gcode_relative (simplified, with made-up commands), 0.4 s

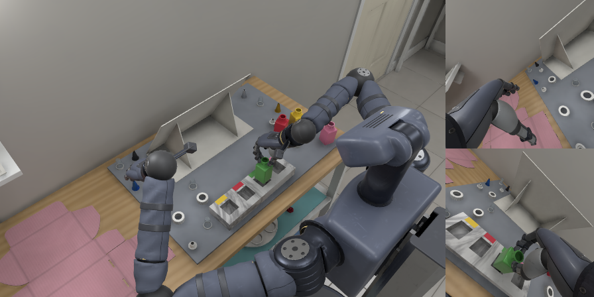R 427 -63 1019, 0 0 -100, 99 17 0, 21, tips 15 28 124, 24 63 125, 6 65 125, -10 43 56, -22 42 51. L 518 321 1129, 0 0 -100, -100 0 0, 96, tips 15 12 123, 21 -106 124, 4 -106 125, -13 -107 122, -28 -104 102. Base. Camera -85 600 1985, 50 -45 -74, -67 -74 1

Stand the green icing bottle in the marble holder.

T1 G91 G1 X1.0 Y0.6 Z-7.3 A0.2 B-0.3 C-1.3 S5.8
